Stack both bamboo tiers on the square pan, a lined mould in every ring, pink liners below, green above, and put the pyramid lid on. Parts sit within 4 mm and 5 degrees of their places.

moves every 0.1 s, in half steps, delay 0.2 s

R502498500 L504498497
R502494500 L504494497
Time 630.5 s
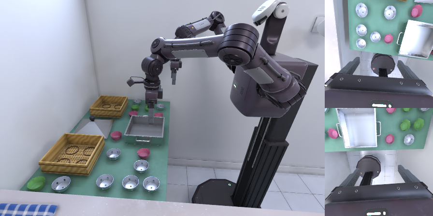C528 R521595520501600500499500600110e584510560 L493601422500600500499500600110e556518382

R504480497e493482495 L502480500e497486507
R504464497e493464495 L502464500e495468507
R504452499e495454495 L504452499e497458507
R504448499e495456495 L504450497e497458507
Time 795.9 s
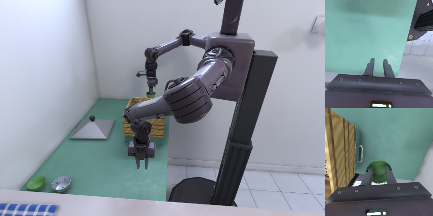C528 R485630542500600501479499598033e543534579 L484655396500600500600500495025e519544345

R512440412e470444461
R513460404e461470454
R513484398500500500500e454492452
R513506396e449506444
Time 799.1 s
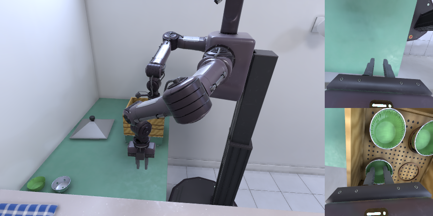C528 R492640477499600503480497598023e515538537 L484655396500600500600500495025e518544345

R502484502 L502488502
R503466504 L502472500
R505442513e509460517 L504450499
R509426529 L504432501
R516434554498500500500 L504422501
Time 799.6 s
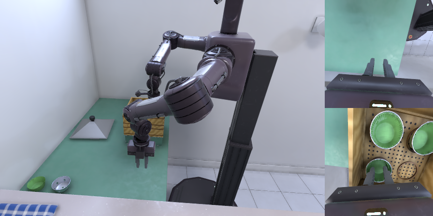C528 R492637477499600503480497598023e516536538 L483652396500600500600500495025e520544344

R521452579 L502426502
R524468593 L503446504
R522474596e549474574 L503466504
R522476596e557454567 L502484500
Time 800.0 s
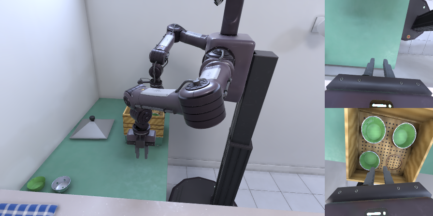C528 R495623488499600502480498598023e522527551 L484637396500600500600500495025e527544341

R523476591500500498500e562460562
R525476591e567480565
R524476595e571492564
R524476597498500500500e575492555
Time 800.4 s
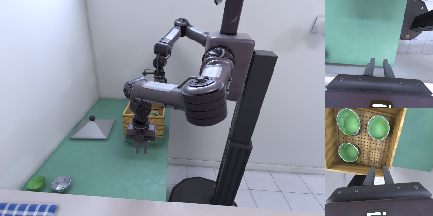C528 R499618509499600501479498598023e535520567 L484633396500600500600500495025e528543341

R524476595
R523476591 L502498502
R522478585500500498500
R516484564
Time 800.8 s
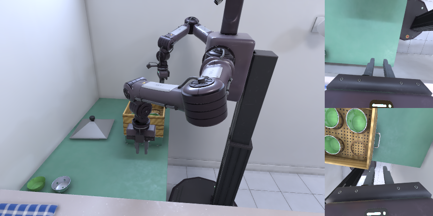C528 R503612530499600500479500598023e552518581 L484633396500600500600500495025e528543341

R509490539
R505496517
R503498506
hold
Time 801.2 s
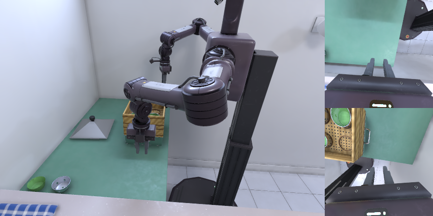C528 R507609544500600499479501598023e564520587 L484633396500600500600500495025e528543341

hold
B500500499
B499502492
B497506479
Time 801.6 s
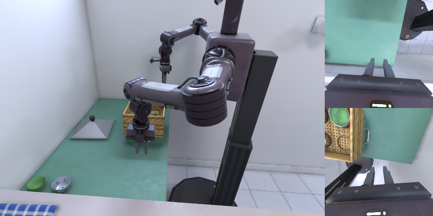C528 R507609545500600500480500598023e565520587 L484633396500600500600500495025e527543341

B494511464
R504498497 B492515452
B490518442
B489520434
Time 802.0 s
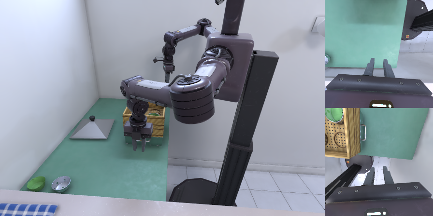C528 R517609548500600500489500599023e578520584 L478633403500600500599500485025e517543343

B489521430
B490522429
B490521431
B490519437
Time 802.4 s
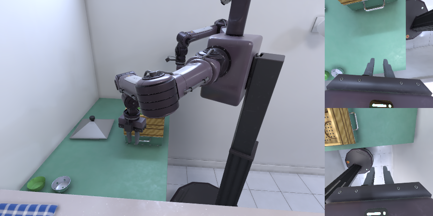C528 R538609550500600500510500599023e606520572 L470632416500600500593500464025e495543350

B492516446
B494513457
B495509470
B497504485
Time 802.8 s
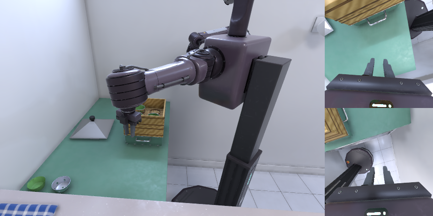C528 R554609549500600500526500597023e622520562 L466633427500600500587500450025e481543358

hold
hold
hold
hold
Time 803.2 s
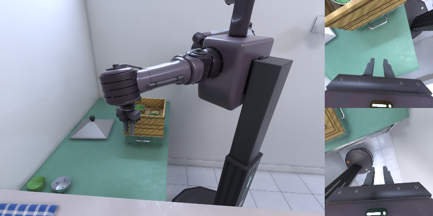C528 R558609549500600500530500595023e628520557 L465633430500600500585500447025e476543361

hold
R502500498 L502500498
R502508500e496508501 L502508500e497508505
R502522500e496522501 L502520500e497522505
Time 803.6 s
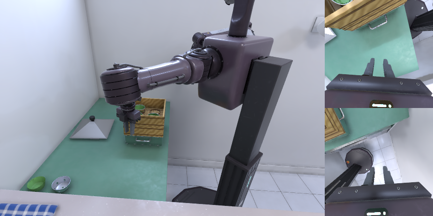C528 R558609549500600500530500595023e628520557 L465633430500600500585500447025e476543361

R502534500e498536500 L502534500e497534505
R502546500e496544501 L502546500e495540505
R504552499e496546503 L502550500e495542507
R504546499e496544501 L502544500e497542505
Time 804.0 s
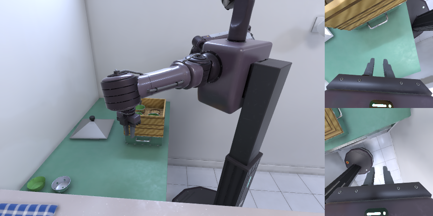C528 R557615549500600500530500595023e628524557 L465639430500600500585500447025e476548361

R504540499e498542500 L502540500e496542503
R504538499e498542500 L504538497e498542502
R502540498e496542501 L502540498e496540503
R502538498e496540501 L502536500e497540505
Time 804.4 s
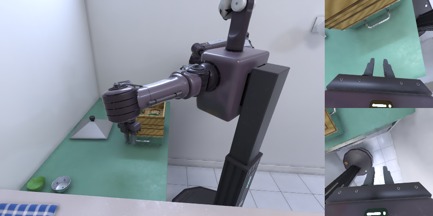C528 R558627549500600500530500595023e628537557 L465650430500600500585500447025e476559361

R502540500e496540501 L502540500e497542505
R502538500e498540500 L502538500e496542503
R502534500e498540500 L502534500e498542502
R502522500e500532498 L502522500e498536500
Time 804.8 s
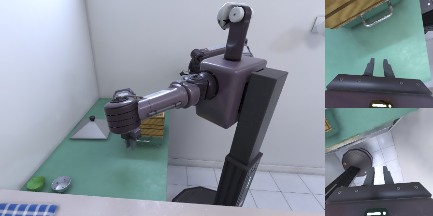C528 R558636549500600500530500595023e628546557 L465659430500600500585500447025e476568361

R504510499 L502508500
hold
hold
R502500500
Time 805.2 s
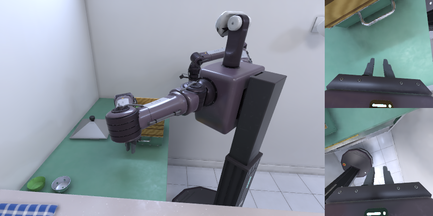C528 R558639549500600500530500595023e629550557 L465662430500600500585500447025e476573361

hold
L500500498
L490500492
L476500482
L453500468
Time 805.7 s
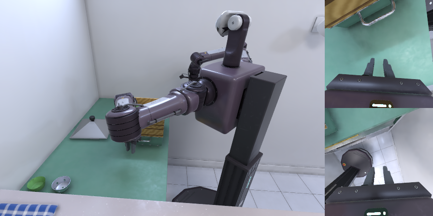C528 R558639549500600500530500595023e628550557 L464663430500600500585500447025e477573361

L432500454
L421500448
L417500446
L417500446
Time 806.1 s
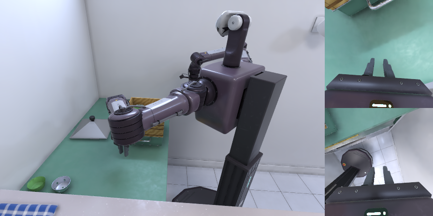C528 R558639549500600500530500595023e628550557 L452663422500600500585500447025e480573357

L419498448
L419498448
L417500446
L417500448
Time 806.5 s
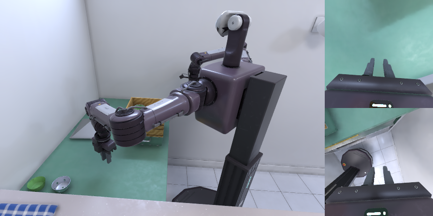C528 R558639549500600500530500595023e628550557 L434663410501600500585500447025e479573358

L419500448
L419498446
L419498446
Re498500500 L421498450e460496556
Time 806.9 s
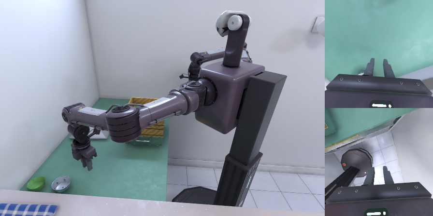C528 R558639549500600500530500595023e629550557 L415664399501600500585500447025e474573363

L428498452
L442494464
L467498476
L486498488
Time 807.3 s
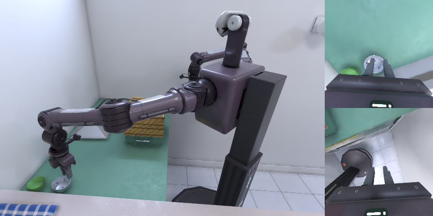C528 R557639549500600500530500595023e629550557 L398663388500600501585500447025e466572375

L499498496
hold
hold
R502500500 L504518499
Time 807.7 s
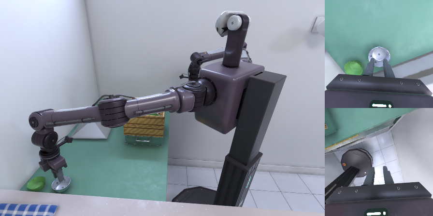C528 R558639549500600500530500595023e629550557 L394664385500600500585500447025e465573378

L504536499
L504540501
L502534502
L502526500
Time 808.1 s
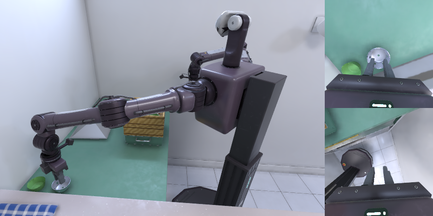C528 R558639549500600500530500595023e629550557 L395669385500600500585500447025e465575379

L504516499500500500516
L504506499
hold
hold
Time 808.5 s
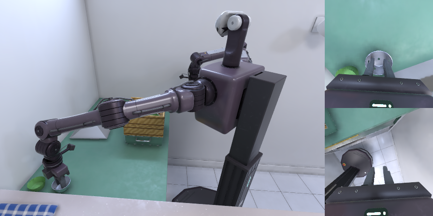C528 R558639549500600500530500595023e629550557 L395674386500600500585500447025e464577381

L504498501
hold
hold
hold
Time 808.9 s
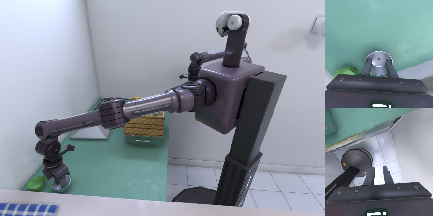C528 R558639549500600500530500595023e629550557 L395675385500600500585500447038e464577381

L507488513
L514476530
L524460552
L534448573
